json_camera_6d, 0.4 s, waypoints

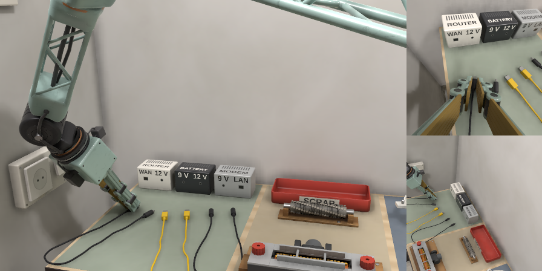R -195 173 1146, 41 61 68, 78 15 -61, 12. Camera 525, -4 -96 -29
{"arm": {"position": [-0.195, 0.173, 1.146], "rotation": [0.474, -0.777, 0.414, 0.781, 0.154, -0.606], "gripper": 0.012}}

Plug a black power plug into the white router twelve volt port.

{"arm": {"position": [-0.195, 0.162, 1.144], "rotation": [0.474, -0.777, 0.414, 0.782, 0.155, -0.603], "gripper": 0.000}}
